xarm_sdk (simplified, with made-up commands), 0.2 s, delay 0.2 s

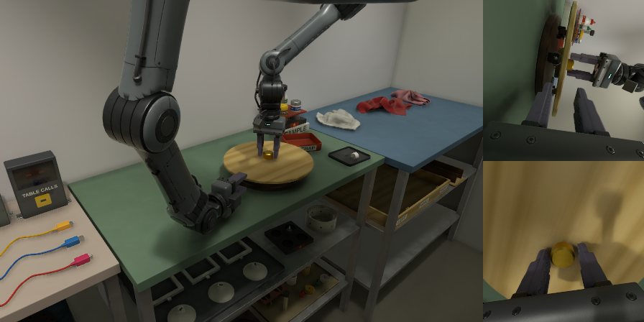R 364 -88 78, 0 0 -100, 67 75 0, 43. L 251 63 58, 59 -80 -4, 2 -3 100, 34. Base. Camera -534 423 569, 81 -37 -45, -42 -91 1
right.set_servo_cartesian([363.6, -87.5, 78.0, 180.0, -0.1, 138.3])
right.set_gripper_position(386)
left.set_servo_cartesian([251.3, 63.1, 57.9, 92.3, 0.0, 36.3])
left.set_gripper_position(307)
base.move(0.0, 0.0, 0.0)

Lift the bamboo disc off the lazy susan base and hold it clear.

right.set_servo_cartesian([362.8, -87.4, 77.3, 180.0, -0.1, 97.6])
right.set_gripper_position(377)
left.set_servo_cartesian([270.3, 37.3, 53.2, 91.9, -0.3, 36.9])
base.move(0.0, 0.1, 0.0)
